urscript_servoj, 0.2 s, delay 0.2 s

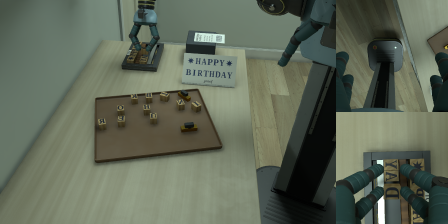R joints -25 121 -99 81 -122 -73 -62, 72 -673 69, 40 14 -91, 33 -94 0, 21, tips 19 -18 131, 19 18 131, -19 19 131, -19 -19 131. L joints 125 -1 -93 71 -56 98 -17, 404 -80 326, 0 0 -100, 0 -100 0, 112, tips 19 66 131, 19 -66 131, -19 -66 131, -19 66 131. Torso joints 648. Base. Camera 1010 -82 629, -70 -37 -61, -47 88 1
servoj([-0.4336, 2.1049, -1.7313, 1.4103, -2.1251, -1.2722, -1.0905]) # right
rq_move(208) # right
set_thumb([0.019, -0.018, 0.131]) # right
set_index([0.019, 0.018, 0.131]) # right
set_middle([-0.019, 0.019, 0.131]) # right
set_ring([-0.019, -0.019, 0.131]) # right
servoj([2.1811, -0.0186, -1.6270, 1.2398, -0.9695, 1.7035, -0.2887]) # left
rq_move(0) # left
set_thumb([0.019, 0.066, 0.131]) # left
set_index([0.019, -0.066, 0.131]) # left
set_middle([-0.019, -0.066, 0.131]) # left
set_ring([-0.019, 0.066, 0.131]) # left
set_torso([0.648])
set_base([0.000, 0.000, 0.0000])

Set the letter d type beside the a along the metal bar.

servoj([-0.4335, 2.0651, -1.6972, 1.4005, -2.1228, -1.2266, -1.0981]) # right
set_thumb([0.019, -0.019, 0.131]) # right
set_index([0.019, 0.018, 0.132]) # right
set_middle([-0.019, 0.011, 0.129]) # right
set_ring([-0.019, -0.011, 0.128]) # right
set_base([0.000, 0.000, -0.0001])
